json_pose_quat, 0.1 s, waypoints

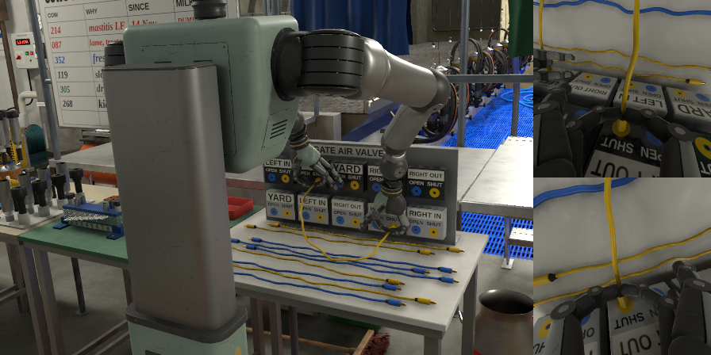R 666 -145 48, 27 15 -95, 11 98 18, 0, tips 0 -12 130, 23 78 145, 0 5 134, -23 76 146. L 670 93 166, 26 -18 -95, 0 98 -18, 1, tips 0 11 128, 23 -78 145, 0 -7 131, -23 -78 146. Base. Camera -842 -633 668, 83 49 -27, 50 -87 -6
{"right": {"position": [0.666, -0.145, 0.048], "rotation": [0.130, 0.064, 0.986, 0.083], "gripper": 0.000, "thumb": [0.000, -0.012, 0.130], "index": [0.023, 0.078, 0.145], "middle": [0.000, 0.005, 0.134], "ring": [-0.023, 0.076, 0.146]}, "left": {"position": [0.670, 0.093, 0.166], "rotation": [0.133, -0.014, 0.987, -0.091], "gripper": 0.001, "thumb": [0.000, 0.011, 0.128], "index": [0.023, -0.078, 0.145], "middle": [0.000, -0.007, 0.131], "ring": [-0.023, -0.078, 0.146]}, "base": [0.000, 0.000, 0.000]}

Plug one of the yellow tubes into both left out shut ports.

{"right": {"position": [0.683, -0.145, 0.053], "rotation": [0.141, 0.081, 0.983, 0.084], "thumb": [0.000, 0.012, 0.109], "index": [0.023, 0.077, 0.145], "middle": [0.000, -0.031, 0.093], "ring": [-0.023, 0.078, 0.145]}, "left": {"position": [0.687, 0.095, 0.172], "rotation": [0.143, -0.017, 0.985, -0.094], "gripper": 0.000, "thumb": [0.000, -0.011, 0.111], "middle": [0.000, 0.026, 0.098]}, "base": [0.001, 0.000, 0.000]}
